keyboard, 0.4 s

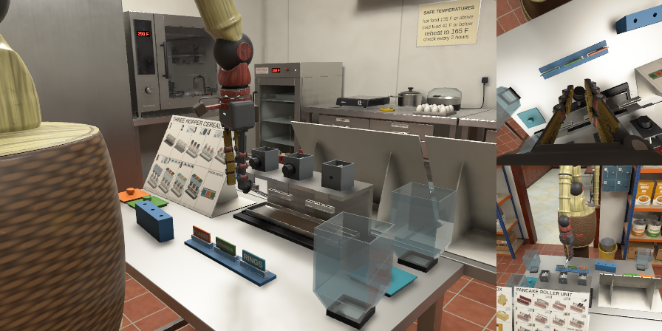R -26 242 854, 1 100 8, -39 -7 92, 24. Base. Camera 435, 0 24 97, 100 2 0

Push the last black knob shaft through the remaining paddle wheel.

> d70 r4 s37 i7 q12 l17 x9
